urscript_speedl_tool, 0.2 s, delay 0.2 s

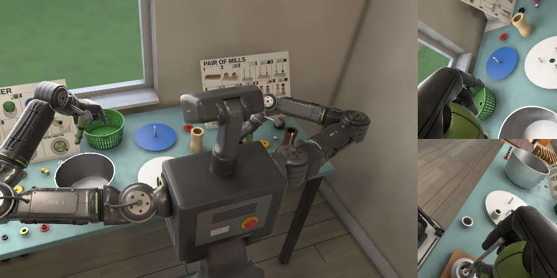R 173 957 970, -1 97 -23, -93 -9 -35, 7, tips 15 30 124, 15 63 126, 7 42 73, -10 41 65, -21 39 59. L -318 781 872, -8 100 4, -52 0 -85, 72, tips 15 12 123, 16 -105 124, 6 -44 74, -10 -40 66, -21 -39 60. Base. Camera 1079, 4 67 74, 100 -6 0

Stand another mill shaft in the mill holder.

speedl(in_tool([-0.102, -0.052, -0.052, -0.01, 0.00, 0.04]), a=5) # right
rq_move(230) # right
set_thumb([0.000, -0.011, 0.000]) # right
set_index([0.001, 0.007, 0.000]) # right
set_middle([0.000, 0.000, 0.000]) # right
set_ring([0.000, 0.000, 0.000]) # right
set_little([0.000, 0.000, 0.000]) # right
speedl(in_tool([0.000, 0.000, 0.000, 0.00, 0.00, 0.00]), a=5) # left
rq_move(65) # left
set_thumb([0.000, 0.000, 0.000]) # left
set_index([0.000, 0.000, 0.000]) # left
set_middle([0.000, 0.000, 0.000]) # left
set_ring([0.000, 0.000, 0.000]) # left
set_little([0.000, 0.000, 0.000]) # left
set_base([0.000, 0.000, 0.00])
